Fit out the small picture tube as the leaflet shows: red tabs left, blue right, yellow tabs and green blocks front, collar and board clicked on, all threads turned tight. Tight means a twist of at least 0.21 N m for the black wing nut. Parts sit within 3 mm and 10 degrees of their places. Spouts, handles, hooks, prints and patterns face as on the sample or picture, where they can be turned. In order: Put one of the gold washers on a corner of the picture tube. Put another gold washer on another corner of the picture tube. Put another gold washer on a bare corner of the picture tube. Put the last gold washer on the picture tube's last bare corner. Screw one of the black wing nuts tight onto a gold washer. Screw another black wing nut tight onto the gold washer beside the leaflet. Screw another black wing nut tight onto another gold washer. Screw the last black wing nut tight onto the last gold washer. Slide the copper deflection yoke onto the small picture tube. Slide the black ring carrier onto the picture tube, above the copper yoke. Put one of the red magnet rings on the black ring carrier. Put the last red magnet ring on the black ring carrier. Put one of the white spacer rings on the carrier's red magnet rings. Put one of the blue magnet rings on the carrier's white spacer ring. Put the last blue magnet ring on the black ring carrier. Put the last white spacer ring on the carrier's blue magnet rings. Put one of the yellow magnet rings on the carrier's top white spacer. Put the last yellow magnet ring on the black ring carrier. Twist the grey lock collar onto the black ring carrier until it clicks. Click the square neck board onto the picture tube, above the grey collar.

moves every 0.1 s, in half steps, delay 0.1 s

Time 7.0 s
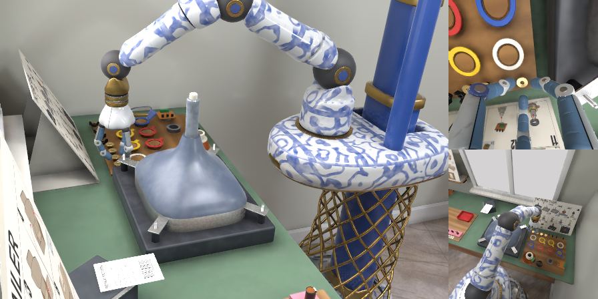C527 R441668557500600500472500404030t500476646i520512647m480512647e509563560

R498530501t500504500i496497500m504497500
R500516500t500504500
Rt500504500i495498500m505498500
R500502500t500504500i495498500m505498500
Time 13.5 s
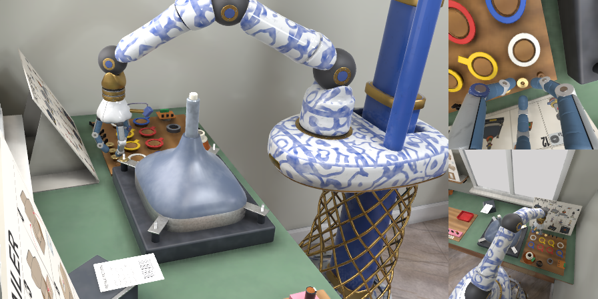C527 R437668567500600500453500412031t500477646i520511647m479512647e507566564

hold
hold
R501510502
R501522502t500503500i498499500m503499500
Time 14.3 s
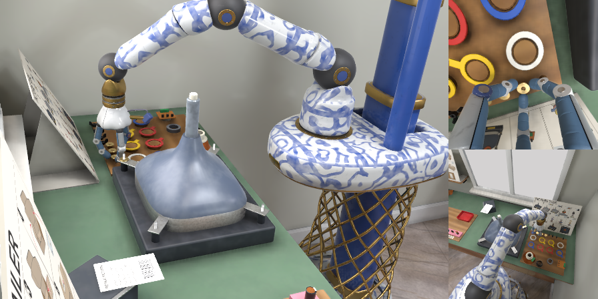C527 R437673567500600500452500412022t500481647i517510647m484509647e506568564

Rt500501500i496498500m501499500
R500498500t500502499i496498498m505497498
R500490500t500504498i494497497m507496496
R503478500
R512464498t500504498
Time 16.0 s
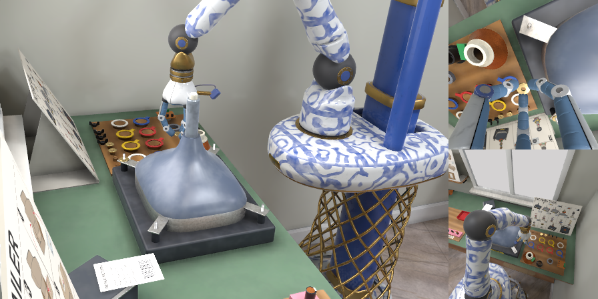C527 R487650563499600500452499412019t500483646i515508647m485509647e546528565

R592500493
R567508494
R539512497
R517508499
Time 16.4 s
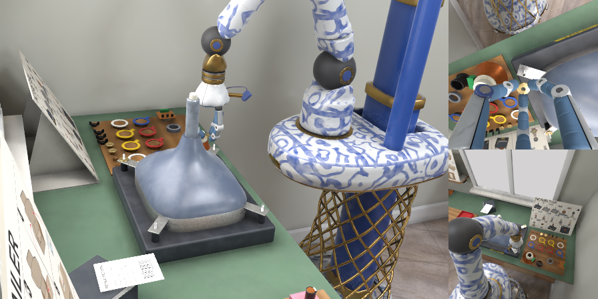C527 R504650562500600500453500412019t500483646i515508647m485509647e554525567

hold
hold
hold
R500508500
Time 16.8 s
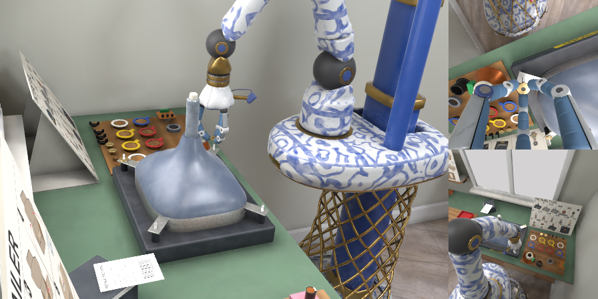C527 R505651562500600500453500412019t500483646i515508647m485509647e554525567

R502516499
R502518499
R503516500
R503510497
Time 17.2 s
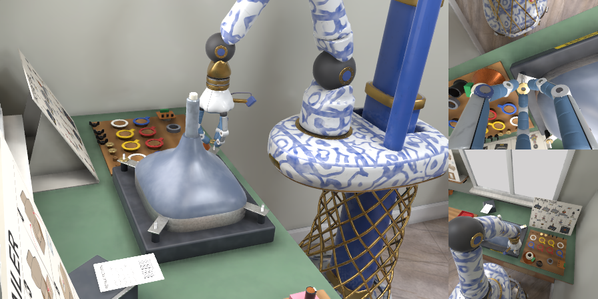C527 R506654561500600500453500412019t500483646i515508647m485509647e551526566

R502506496
R500502500
R500500503
R497500503m505496497
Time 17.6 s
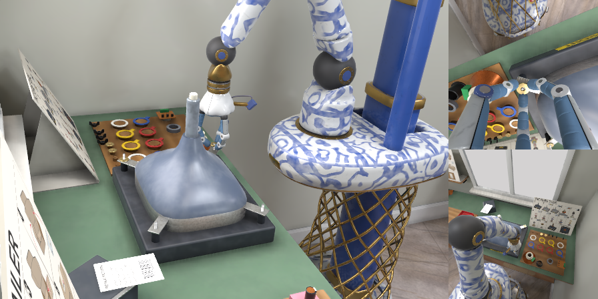C527 R506655561500600500452500412019t500482646i515508646m485508647e551526566

hold
R497500497
R499500496i496499498m504498498
R500502497t500503499m503498499
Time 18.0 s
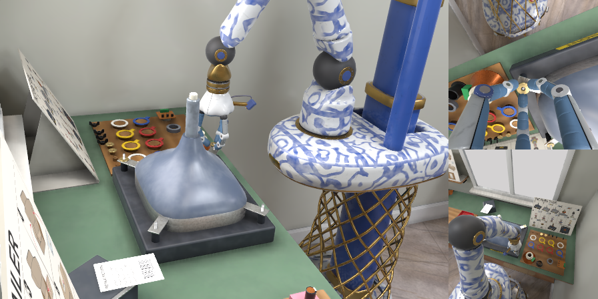C527 R506655561500600500452500412019t500482647i515508646m485508646e550526565

R500504500t500504498
Rt500505498i495499498m505498498
Ri496500499m505498498
R500500500t500504499i497500499m504498498
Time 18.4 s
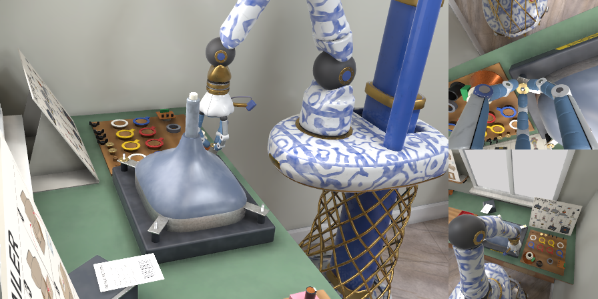C527 R506656561500600500452500412019t500482646i515508646m484508647e550526565

hold
Rt500504498i496499498m505497498
R500504500i496498498
R500508500t500503499i497499499m503498499
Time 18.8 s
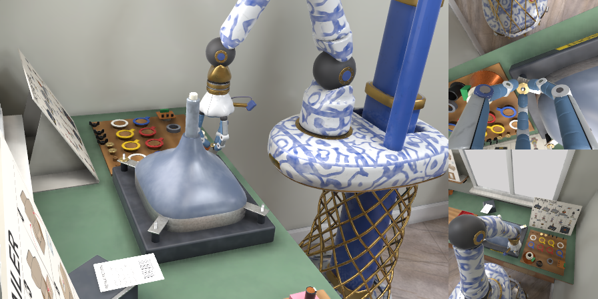C527 R506656561500600500452500412019t500482647i515509646m484508647e550527565

R500508500t500501500i499500500m501499500
R500502500501498502500t500499501i501500501m500500499
R500500500t500499500i501501500m499501500
Rt500498500i502501500m498501500
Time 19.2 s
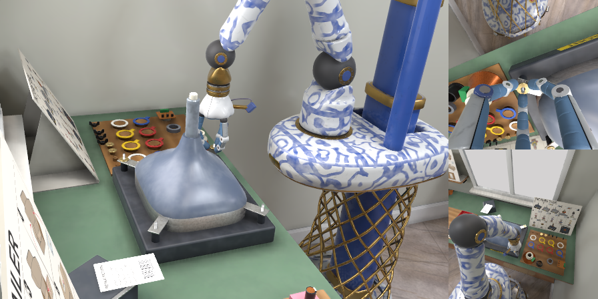C527 R506657561500600500453500412021t500481647i516509647m484508647e549527565

Rt500497500i502502500m498502500
R500496500t500495500i504503500m496503500
R500480500
R496464501t500499500i501501500m498501500
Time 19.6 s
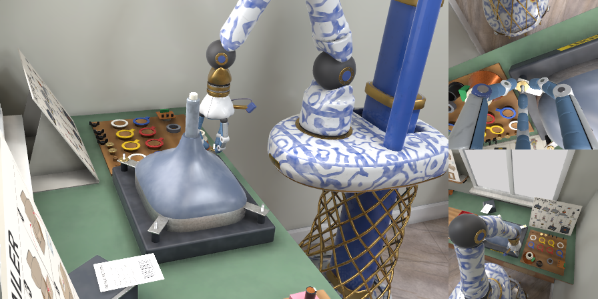C527 R506657561500600500453500412028t500477647i519511647m481510647e551526565

R484458503i501500500m499501500
R467460506500496500500
R439476513500494500500e478508495
R414494518500492500500e446522484
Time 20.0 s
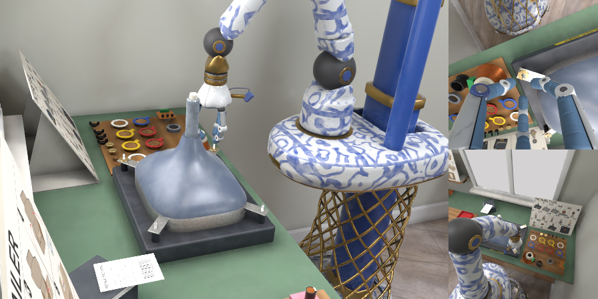C527 R501648562500600500455500411031t500477647i520511647m479512647e552525567

R400510519500492500500
R395520520500494500500
R395526520498494501500
R394530521498492501500
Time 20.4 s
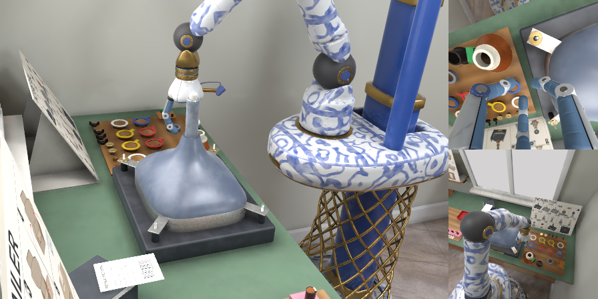C527 R479650566501600500459500409031t500477647i520511647m479512647e535534564

R397532522500492503500
R398534520500492503500
R397536519500492503500
R398538520500492503500
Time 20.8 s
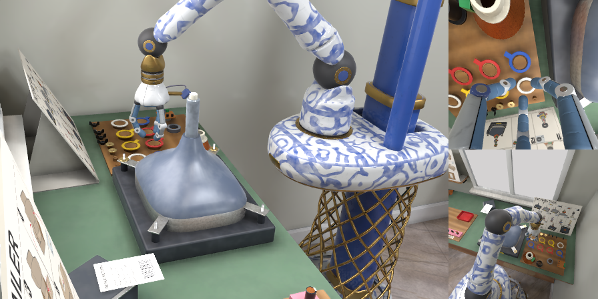C527 R457657571501600500465500406031t500477647i520511647m479512647e518548566

R403540520500494503500
R409542517500494503500
R435538512500494503500
R461532509500494503500
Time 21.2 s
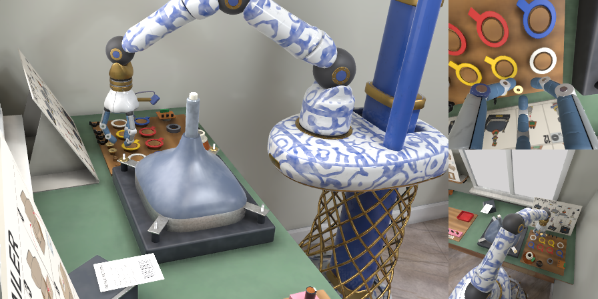C527 R437665575501600500470501405031t500477647i520511647m479512647e506565570

R481516502
R493506501
hold
hold
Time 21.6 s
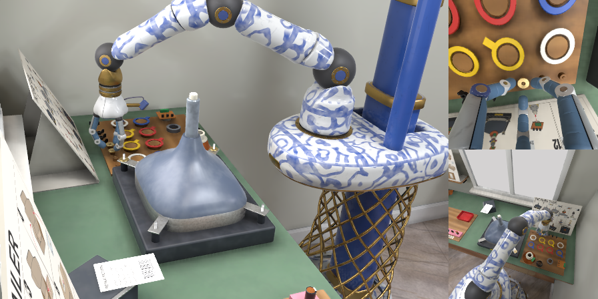C527 R433669576500600500472500404031t500477647i520511647m479512647e504568570

R502512499
R502522499t500504500i497499500m503498500
R502520499t500506500i495498500m505497500
R500512500t500506500
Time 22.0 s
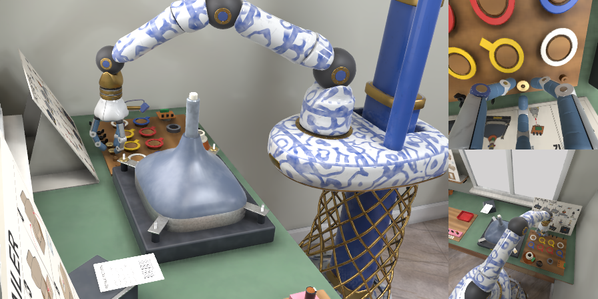C527 R434672575500600500472500404028t500479647i519511647m480511647e504570570

Rt500506500i495497500m505497500
R500502500t500501500i495497500m505497500
Rt500503499i498499499m502499499
R500500500t500506497i494496497m506497497
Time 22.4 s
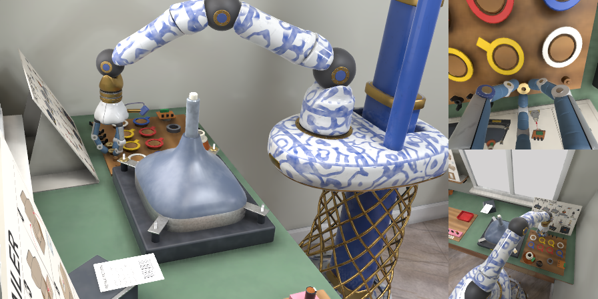C527 R434672576500600500472500404020t500482648i515509648m484509648e504570570

R500490500t500507497m506497496e502496493
R502476496
R501462486
R500454474t500505498i494496497
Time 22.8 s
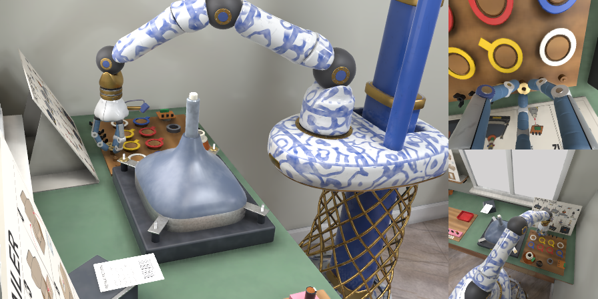C527 R434668574500600500472500404019t500484647i515509647m485508646e505568569

R504446451
R509438428
R514442412
R517448404
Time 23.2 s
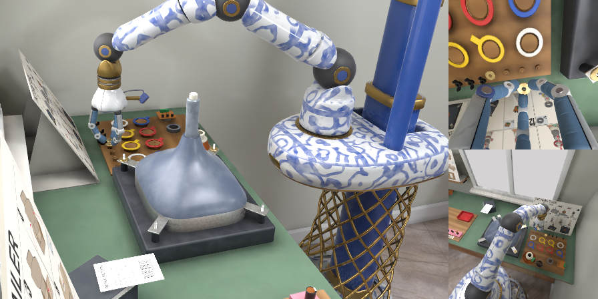C527 R435656560499600500472500404019t500484647i515509647m485508646e510561562

R520458401
R525462400
R528468398
R532472397
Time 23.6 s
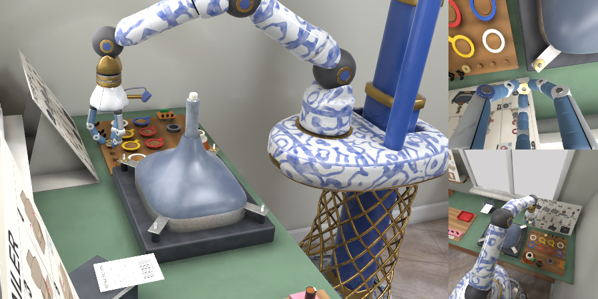C527 R441648539499600500471500404019t500484647i515509647m485508646e515557553

R535478397
R536482399e525498451
R539486399e527502450
R542490399
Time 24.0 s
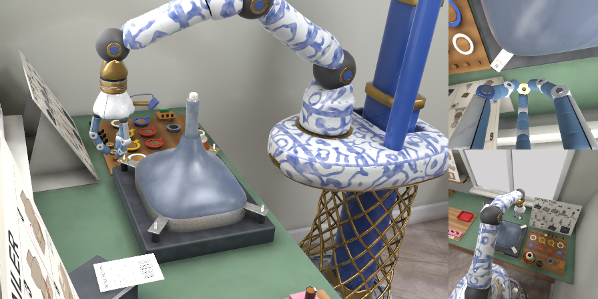C527 R448644517499600500471500404019t500484647i515509647m485508646e521556542

R546494401
R549498401
R552502402
R553504403
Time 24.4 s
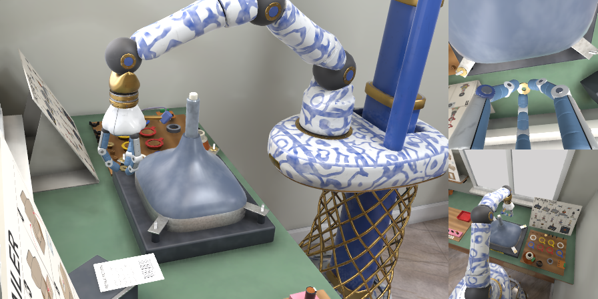C527 R459643496499600500471500404019t500484647i515509647m485508646e526557533

R555510406499500498500i494496496m505498498
R558514409
R559522414
R556526424
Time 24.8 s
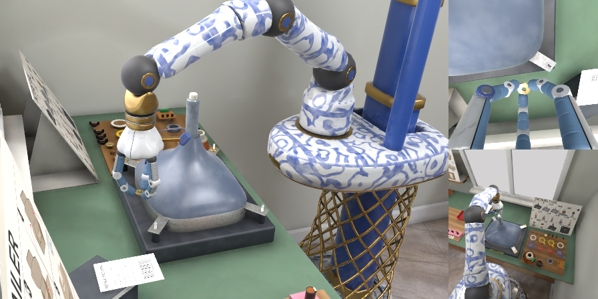C527 R471646476500600500471500404019t500484647i515509646m485509646e531561524

R544528444
R529524466
R514516486
hold
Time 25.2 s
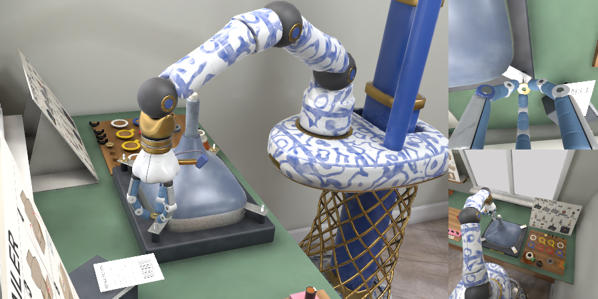C527 R478651468500600500471500404019t500484647i515509646m485509646e534564520

hold
R498498501
hold
hold
R498504501
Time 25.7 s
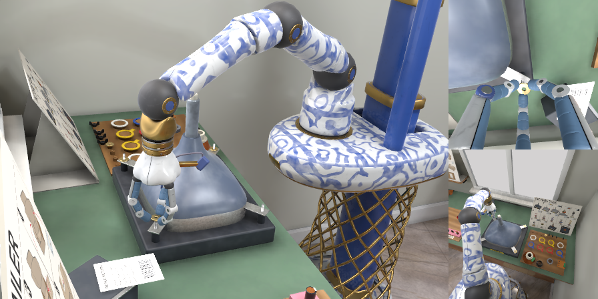C527 R478651468500600500471500404019t500484647i515509646m485509646e534564520

R497510503
R498512504
R498512504
R501508502
